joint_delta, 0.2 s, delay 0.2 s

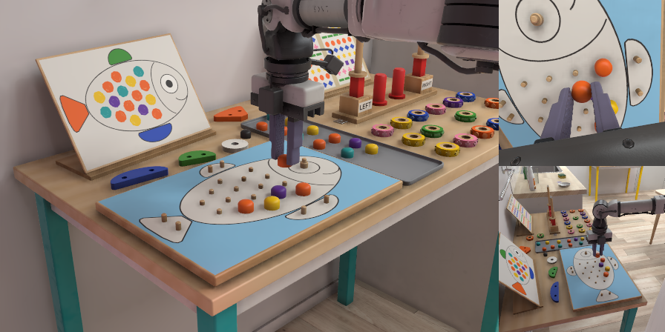R joints -50 96 103 61 79 82 69, 855 232 847, 1 0 -100, -98 -21 -1, 23. Torso joints 605. Base. Camera 142 730 1200, 79 -48 -40, -52 -85 -1

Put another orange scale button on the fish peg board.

R491489504423503507583477
